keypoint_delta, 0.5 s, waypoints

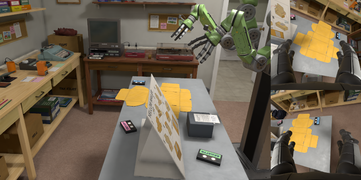R 301 304 1680, -66 72 -22, -4 26 96, 126, tips 18 -74 147, 18 74 147, -18 74 147, -18 -74 147. L 333 304 1222, -68 72 13, -10 -26 96, 126, tips 18 74 147, 18 -74 147, -18 -74 147, -18 74 147. Base. Camera 1522, 0 40 92, 100 -1 0

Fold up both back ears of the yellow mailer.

R501500500496508532500490473t500517500i500478500m500478500r500522500 L500500500504507471496491531t500483500i500522500m500522500r500478500 B500500500
